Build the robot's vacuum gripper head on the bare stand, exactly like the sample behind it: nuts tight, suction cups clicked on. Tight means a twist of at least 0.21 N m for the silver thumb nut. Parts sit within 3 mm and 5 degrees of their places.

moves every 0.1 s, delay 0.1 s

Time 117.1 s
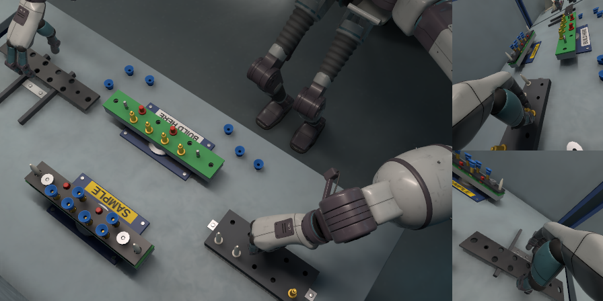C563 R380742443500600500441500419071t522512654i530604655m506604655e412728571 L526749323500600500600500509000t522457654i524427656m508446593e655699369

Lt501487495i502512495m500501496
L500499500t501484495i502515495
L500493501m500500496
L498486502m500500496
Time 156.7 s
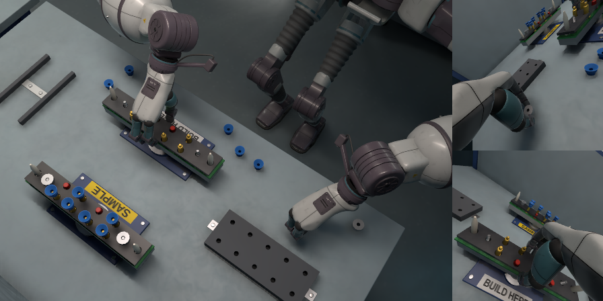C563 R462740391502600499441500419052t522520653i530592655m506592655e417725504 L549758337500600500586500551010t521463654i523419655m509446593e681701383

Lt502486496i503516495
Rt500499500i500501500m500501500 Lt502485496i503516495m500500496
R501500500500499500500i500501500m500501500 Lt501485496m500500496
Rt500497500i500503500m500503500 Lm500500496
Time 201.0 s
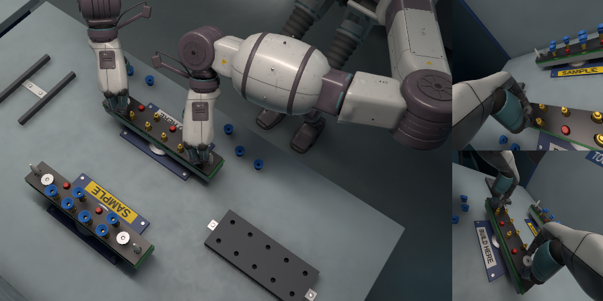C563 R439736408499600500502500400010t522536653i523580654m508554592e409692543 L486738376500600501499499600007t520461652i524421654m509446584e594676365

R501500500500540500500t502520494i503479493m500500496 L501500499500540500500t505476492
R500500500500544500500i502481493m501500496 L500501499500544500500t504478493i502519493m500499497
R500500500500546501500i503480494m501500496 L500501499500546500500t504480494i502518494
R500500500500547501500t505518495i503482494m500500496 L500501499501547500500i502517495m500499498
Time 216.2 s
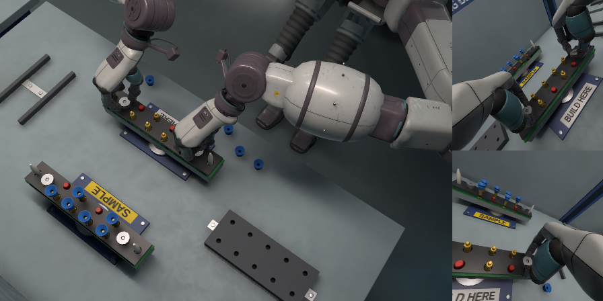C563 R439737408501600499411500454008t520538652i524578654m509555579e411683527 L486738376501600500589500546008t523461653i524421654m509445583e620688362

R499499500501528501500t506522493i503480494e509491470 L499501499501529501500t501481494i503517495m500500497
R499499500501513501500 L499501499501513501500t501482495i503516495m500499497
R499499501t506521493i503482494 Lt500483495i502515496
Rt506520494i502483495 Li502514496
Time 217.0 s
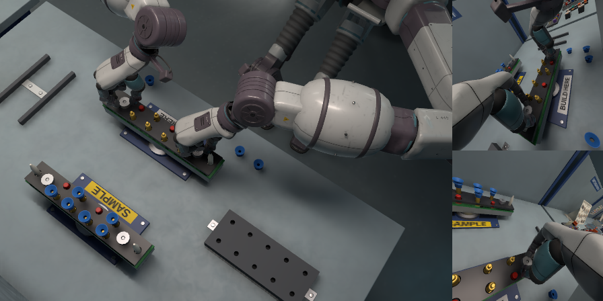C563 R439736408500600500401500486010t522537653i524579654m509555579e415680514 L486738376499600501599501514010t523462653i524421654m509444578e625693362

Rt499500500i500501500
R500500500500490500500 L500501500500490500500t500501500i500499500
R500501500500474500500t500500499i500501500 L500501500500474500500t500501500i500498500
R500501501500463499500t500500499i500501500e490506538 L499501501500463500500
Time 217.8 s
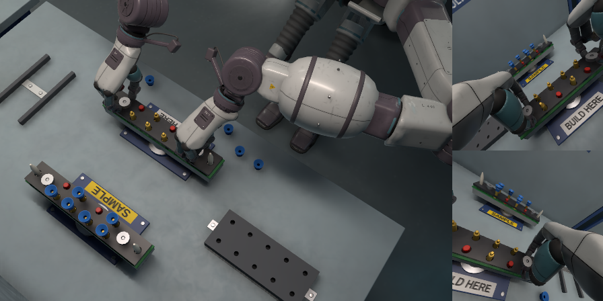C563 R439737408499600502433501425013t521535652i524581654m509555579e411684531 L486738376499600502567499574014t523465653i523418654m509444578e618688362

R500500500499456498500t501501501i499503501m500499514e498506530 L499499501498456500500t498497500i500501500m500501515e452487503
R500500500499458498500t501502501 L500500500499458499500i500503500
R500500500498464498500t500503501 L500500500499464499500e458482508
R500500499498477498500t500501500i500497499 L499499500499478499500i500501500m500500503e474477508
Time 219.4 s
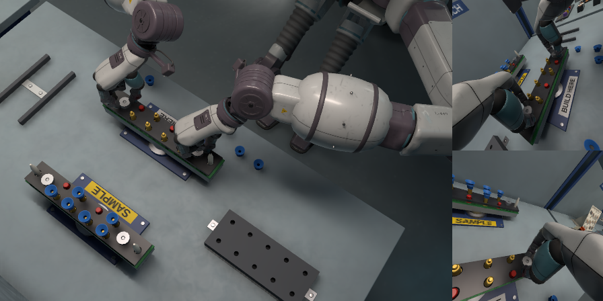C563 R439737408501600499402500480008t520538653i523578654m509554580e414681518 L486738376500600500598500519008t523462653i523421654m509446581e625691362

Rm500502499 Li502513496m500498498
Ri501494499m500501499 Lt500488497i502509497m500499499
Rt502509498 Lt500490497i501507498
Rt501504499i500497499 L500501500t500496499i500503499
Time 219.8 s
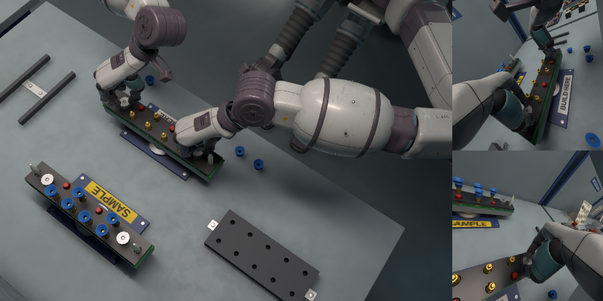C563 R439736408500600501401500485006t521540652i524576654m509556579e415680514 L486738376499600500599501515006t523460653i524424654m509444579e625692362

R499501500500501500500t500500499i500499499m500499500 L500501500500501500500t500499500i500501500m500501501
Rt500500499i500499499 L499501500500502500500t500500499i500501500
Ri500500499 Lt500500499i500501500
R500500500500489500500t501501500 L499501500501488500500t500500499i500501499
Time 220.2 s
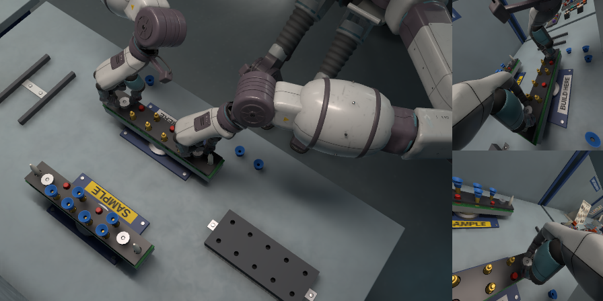C563 R439736408500600501401500486010t521536652i524578654m509555579e415680514 L486738376499600500599501513009t523462653i523421654m509445579e625693362

R500500500500473500500t501500500i500501500 L500501500501472500500t500500499i500499499
R499500501500463499500e490507538 L500500501500462500500t499500500
R499501502499458499500 L499500501499457500500t501500500
R500500501499455499500e491512545 L499499501499455500500t501499500
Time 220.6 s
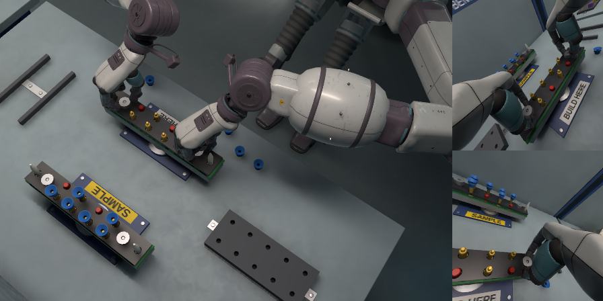C563 R439736408499600502414500449012t522535653i524580654m509555579e413681523 L486738376499600502586500551012t522465653i523419654m509445579e623690362

R500501501499454499500 L499500500499454500500
R500500500499454499500t499499500i499502500m500500504 L499499500499455500500t499501501i499496501m500500503
R500501500499456498500t500509498i500492498m500500513e498507529 L499499501499456499500t499496500i500501500m499501513e451489503
R500500500499458498500t501519495i502482495m500500509 L499499501499458499500t500486496i502511497m500501509
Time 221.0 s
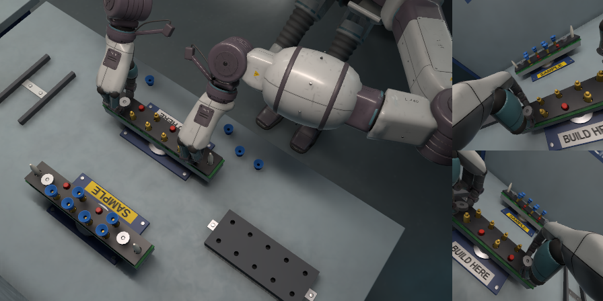C563 R439737408498600501462501407012t522535653i523582654m509554581e410687538 L486738376498600502539499592014t522465653i523418654m509445581e609686362

R499499500499466498500t502526492i504475492m500500501 L500499500498465498500t502475492i504523493m500500503e458482508
R499500500499480498500 L499499500498479498500t503474491i504524492m500500496e474477508
R500499500499497499500t501524492i504475491 L500498500499497499500
R501499500499518499500i504476492m500500496 L501499499500518499500t506474492m500500496e518494499
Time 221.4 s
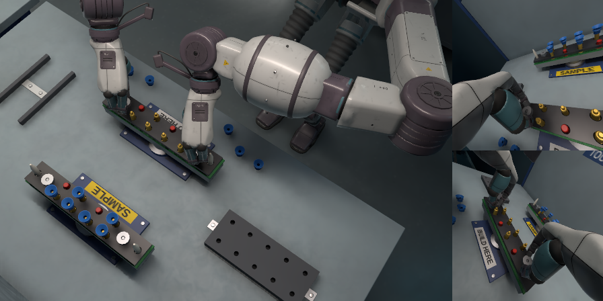C563 R439737408499600500501500400008t523539652i523579654m509554585e409689544 L485739376499600500499500600008t519462652i524421654m509446586e595680364

R501500500500533500500t501523492e501493493 L502499499500533499500t506477493i502520494m500500496e535510494
R500500500500541500500i504477492m500500496 L501499499500541500500t506474492i503522493m500500496
R499500499500544501500t505521494i504479493m500501497 L501500499500544500500t503475492i503521493m500500496e546517495
R499499499500546501500t507520494i503480493 L500500499500546500500t500478492i503520493m500499497
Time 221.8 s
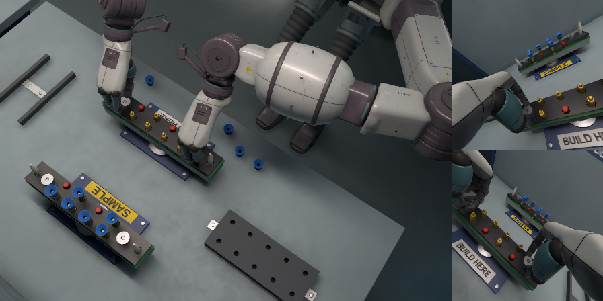C563 R439737408501600500455500411007t518539652i524579654m509554581e409687541 L486738376501600500545500589008t525462653i523422654m509446582e605682362

R500499500501547501500t507519494i502482494 L500501499501547501500t497480493i503518494
R499500500501545501500t508518495i501483495e509486455 L500501499502546501500t496482494i503517495m500498499e535517498
R500500499501542502500t508517495i501485495 L500501499501544501500t495483495i502516495
R500499500501539502500t509516496i501486496e512488457 L499501500501540501500i503516495
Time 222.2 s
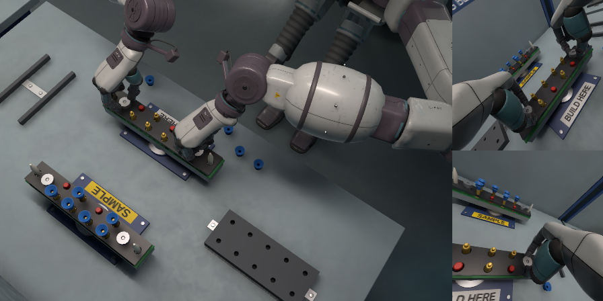C563 R439736408501600499410500456008t517538652i525578654m509555579e412682526 L486738376501600500590499544008t528461653i523421654m509445579e621688362

R500500500502526501500t510516496i500487496 L499501499501526501500t493484495
R500500500502511501500t511515496i500488496 L500501497501511501500
Rt510515496i501489496 Lt492485495i502513496
R500500500501501500500i501490497
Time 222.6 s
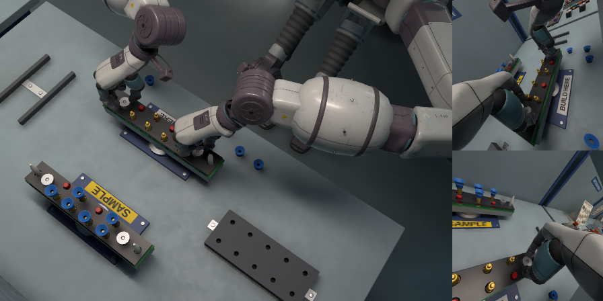C563 R439736408500600499401500485009t517538652i524578654m509555579e415679515 L486738376499600500599501515007t528460653i524423654m509444579e625692362

Rt511515496
Rt509513497i501491498 Lt494489497i502511497
Rt503505499i500496499 L500501497500502500500t497496499i501504499
R500500500500502500500t500499500i500500499 Lt500501500i500499500
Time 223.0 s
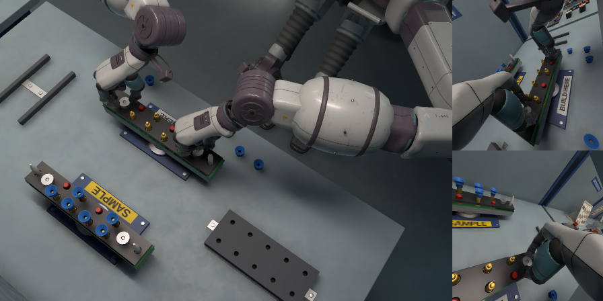C563 R439736408500600500401500485009t517538652i524578654m509555579e415679515 L486738376499600501599501515007t528460653i524422654m509444579e625692362

R500500499i500500499 L500501497500502500500
R500500498500500500500t501499500i500501500 L501501497500500500500t499501500i500499500
R500500498500487500500t501499500 L501501497500487500500i500499500
R500500499500472500500t501498500i500502500e493504526 L500500499500472500500t498502500i499498500
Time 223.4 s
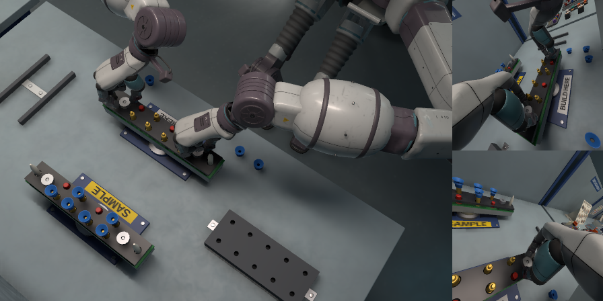C563 R439736407500600500401500484012t517536652i524580654m509555579e415679514 L486738376499600501599501516009t530462653i524421654m509444579e625692362

R500500501500462500500t501498500 L500500500499462500500t498502500i499498500
R499500502500457499500e490511543 L499500501499457500500
R499501501499455499500t501498500m500499503 L499499501499454500500
R499501500499455499500 L499499500499454500500i500501500
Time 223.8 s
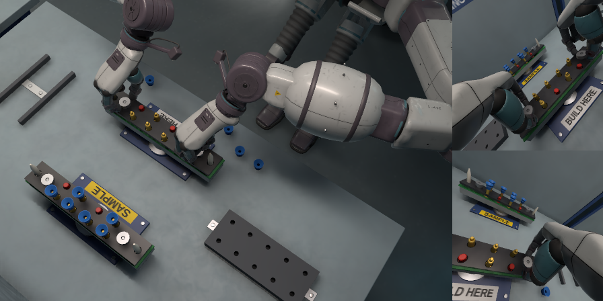C563 R439736407499600502425501434015t517534653i524582654m509555579e412682527 L486738375499600502576500565013t527465653i523418654m509444579e621688362

R499501501499455499500t504500501i499504501m500499510e496506537 L498499500499455500500t494502500i500497501m500502507
R499500500499457498500t503504501i499501502m499500512 L498499501499457499500t494501500i500501501m500502514
R500499500499458498500i499500501 L499499501498459499500i500502501e452486506
R499501500499466498500t501505500i500496500 L499500501498467499500i500505500e462479508
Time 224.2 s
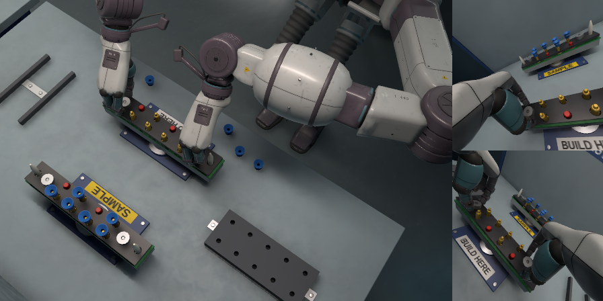C563 R439736407498600501478501403014t521534653i523584655m509554590e410685541 L486738375498600502523499597014t522466653i523417655m509446588e604684362

R498501500498482498500t501501500 L499499500499481499500t499497500i500503499e478480507
R499501500499494499500t500506498i500495499m500500499 Lt501488498i502510497m500500498
R500500499500498499500t500513496i501489497m500500496 L501499500500498499500t500501500i500501500m500500501e497493502
R501500499500506500500t501520494i503482495 L501501500500506499500t501493498i501507498m500500499e505497500
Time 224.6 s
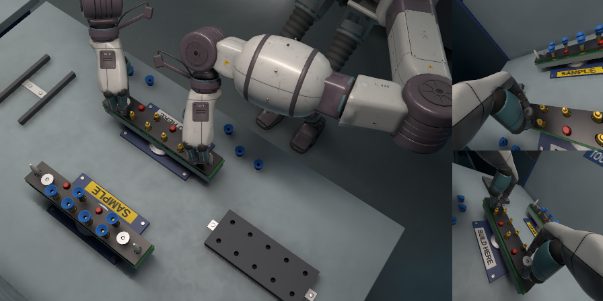C563 R439736408499600500502500400011t522536653i523581655m508554592e409689544 L486738376499600500499500600010t521464653i524422654m509446592e595678364

R500500500500521500500t502522493i503481494m500500496 L500501500500521499500t501485496i502515496m500500497
R501499500500534500500t502523493i503480494m500500496 L501501500500535499500t501479494i503521493
R501499499500542500500m500500496 L502501499500542500500m500500496
R500499499500545501500t506521494i503482494m500500496 L501501499500545501500m500500496
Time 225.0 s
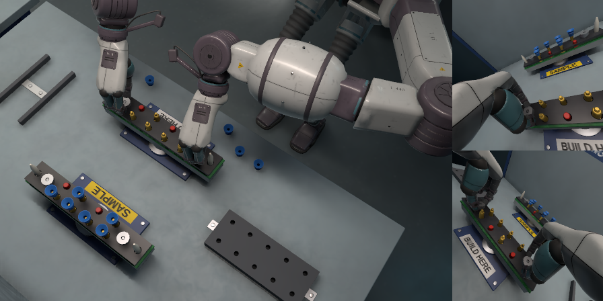C563 R439737408501600500468500405008t518538652i524578654m508555587e409687542 L486738376501600500532500595008t525463653i523422654m509446589e602679363

R500499499500546501500t508520495i502484495m500500496 L500501499501546501500t495483495i503519494m500500496
R500499500501546502500t511517496i501487496m500500496e508485457 L500502500501547500500t492484495i503519494m500500496
R500499500501545502500t513516496i500489496m500500496e510483455 L501502499501546500500t491486495m500500496
R500499500502543502500t515514497i500490497m501500496 L503501497501543501500t491488496i503515495m500500496
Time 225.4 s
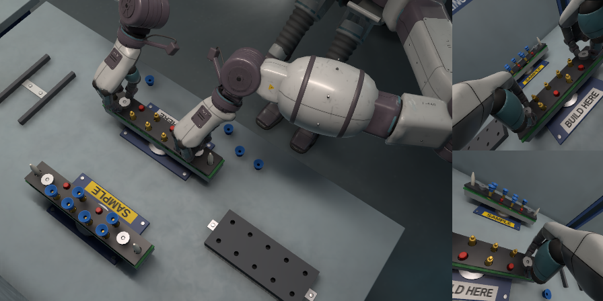C563 R439737408501600499417500444007t513539652i524577654m508555582e411683530 L485738376501600499583499555006t529461652i524424654m509446584e618686362

R502499498501538501500t514512497i501493498m500501497e512488457 L503501496502538501500t490489497m500500496e519513499
R503499496502524501500 L503501493502524501500t495490498i502511497m500499497
R503499496502510501500t515511498i501494499m500501499 L502501494501510501500t493491498
Ri500494499 Lt490492498i502510497m500499499
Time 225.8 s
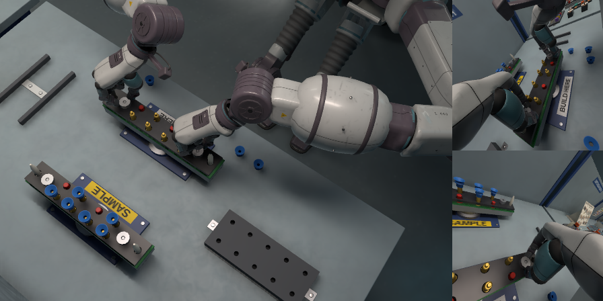C563 R438736409500600500401500484007t512539652i524576654m508556579e415679516 L485738377499600501599501516004t532459652i524425654m509445580e625691362

Rt516511498i500495499 Lt488496498i501508497m500499499
Rt512508499i500496499 Lt493498499i501505498
Rt504503500i500498500 Lt497499500i500502500
R503500495500502500500t500499500i501500500m499500500 L502502494500502499500t501500500i500499500m500501501
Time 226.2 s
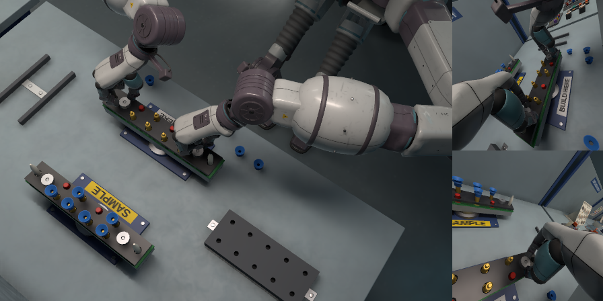C563 R438736409499600501401500484008t512539652i524577654m509556579e415678515 L485738377499600501599501515005t532459652i524425654m509444579e625691362

R502501495500503500500
R500501496500500499500t500500499i501499499 L501502493500499499500t500501500
R500501498500485499500t500499499i500500499 L501502494500485500500i499500500
R500501499500470500500t500498500i499502500m501500500 L501501496500470500500t498503500i499499499e494497500
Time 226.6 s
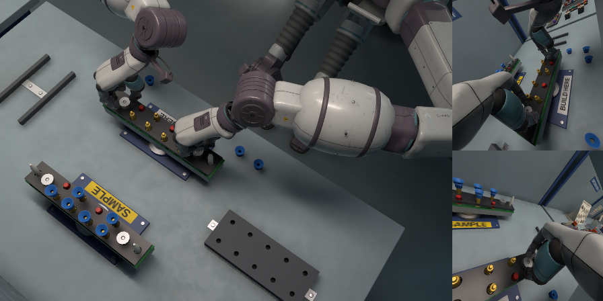C563 R439736407500600500401500484011t512536652i524579654m508556579e416678514 L486738375499600501599501516009t534462652i524421655m509445580e625691362

R500500501500461500500t501497500i499504500 L501501499500461500500t494505500i499496499m500501504e487495499
R499500501500457499500e489511545 L499500500499456500500t490506500i499494499m500503505
R499501501500454499500t501498500i500501500 L499500500499454500500t488507500i499495500m500501509
R499499500499454499500t502498500m500499503e493509543 L498499500499454500500t490505501m500500508
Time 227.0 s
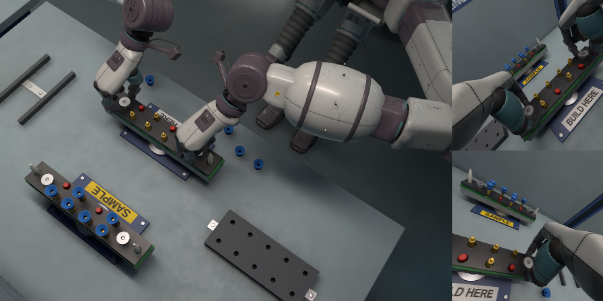C563 R439736407499600502425500434016t512533652i523582654m509556579e412682527 L486738375499600501575500566016t527468653i523417654m509447584e621688362

R500503501499455498500t509501502i499502501m500498514e495510537 L500502500499455499500t496500501i500498501m499498508
R499500500499457498500t508505502i499499501 L499499500499457499500t500495501i500502501
R499500500499460498500t506505501i500497501 L499498500499460499500t501493500i500503501e453488506
R499500500499468498500t502502500i500497500e498511510 L499500501499468499500t501493500i500505500m500500501e463484507
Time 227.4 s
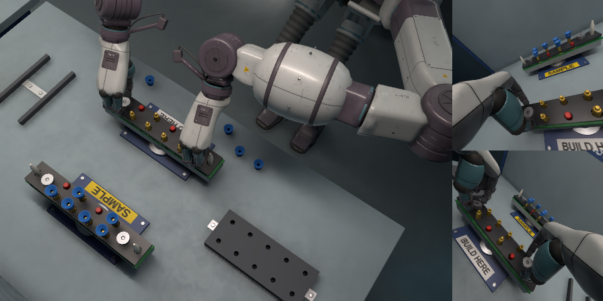C563 R439736407499600501479501402015t520534654i523583655m509554592e410685541 L486738375498600502522499598017t521468654i523415655m508446592e604683362

R499501499499482499500t501506498i501495498m500500499 L499500500498482499500t501499500i501507500e478481507
R500501499499493499500t500510497i501493497m500499496 L500499499499493499500t502494498i501506498m500500499
Rt500511497i501492498 L501499499500497499500t503486496i502511496m500500496
R501500499500506499500t501515496i502489497m500500496 L500500499500506499500t503484496i502511496e505497500
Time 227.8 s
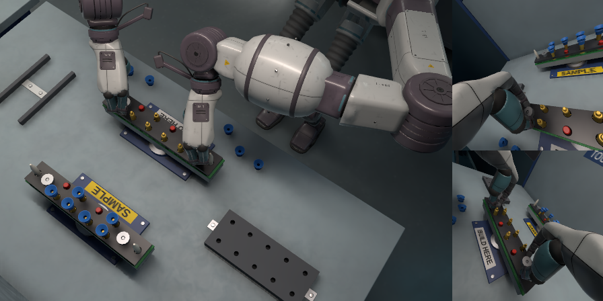C563 R439737407499600500502500400011t521535653i523579654m509554590e409688543 L486738375499600501499499600012t520466653i524422654m508446592e595678364

R500500499500521500500t502523493i503481494m500500496 L499500499499521499500t502484496i501511497m500500496
R501500499500535500500t503525493i503479493m500500496 L500499499500535500500t503476493i502518494m500500496
R501499499500542501500m500500496 L501500498500542500500t503475492i503520493m500500496
R501499498500544501500t507523493i503481493m500500496 L501500497500544500500t501476492m500500496
